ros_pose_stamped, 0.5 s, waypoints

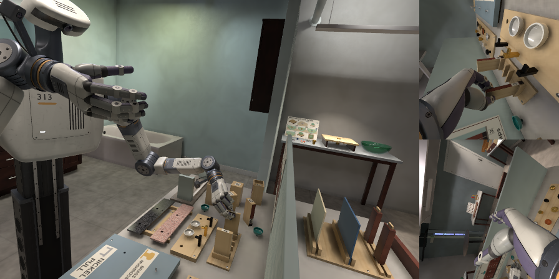R 499 -18 566, 44 89 12, 83 -35 -43, 96, tips 15 -12 123, 21 106 124, 4 106 125, -13 107 122, -28 104 102. L 537 412 104, 74 22 -64, -30 96 -1, 4, tips 15 -38 124, 23 -58 125, 6 -57 125, -10 -41 58, -21 -41 53. Base. Camera 878 -285 579, -55 80 -24, 80 59 11
right_pose: {position: {x: 0.4987, y: -0.0176, z: 0.5658}, orientation: {x: -0.626, y: -0.218, z: -0.531, w: 0.527}}
right_gripper: {position: 0.0960}
right_thumb: {thumb_x: 0.0149, thumb_y: -0.0120, thumb_z: 0.1231}
right_index: {index_x: 0.0211, index_y: 0.1057, index_z: 0.1242}
right_middle: {middle_x: 0.0039, middle_y: 0.1063, middle_z: 0.1253}
right_ring: {ring_x: -0.0126, ring_y: 0.1067, ring_z: 0.1216}
right_little: {little_x: -0.0281, little_y: 0.1044, little_z: 0.1022}
left_pose: {position: {x: 0.5368, y: 0.4122, z: 0.1039}, orientation: {x: -0.137, y: 0.895, z: 0.060, w: 0.420}}
left_gripper: {position: 0.0042}
left_thumb: {thumb_x: 0.0149, thumb_y: -0.0384, thumb_z: 0.1243}
left_index: {index_x: 0.0235, index_y: -0.0578, index_z: 0.1250}
left_middle: {middle_x: 0.0063, middle_y: -0.0575, middle_z: 0.1252}
left_ring: {ring_x: -0.0096, ring_y: -0.0407, ring_z: 0.0577}
left_little: {little_x: -0.0215, little_y: -0.0408, little_z: 0.0527}
base: {forward: 0.0000, left: 0.0000, turn_left: 0.000}

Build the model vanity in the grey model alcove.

left_pose: {position: {x: 0.5169, y: 0.4204, z: 0.2448}, orientation: {x: -0.133, y: 0.896, z: 0.058, w: 0.420}}
left_gripper: {position: 0.0000}
left_thumb: {thumb_x: 0.0179, thumb_y: -0.0580, thumb_z: 0.1166}
left_index: {index_x: 0.0215, index_y: -0.0478, index_z: 0.1211}
left_middle: {middle_x: 0.0056, middle_y: -0.0476, middle_z: 0.1206}
left_ring: {ring_x: -0.0103, ring_y: -0.0437, ring_z: 0.0552}
left_little: {little_x: -0.0215, little_y: -0.0419, little_z: 0.0512}
base: {forward: 0.0000, left: -0.0001, turn_left: 0.000}
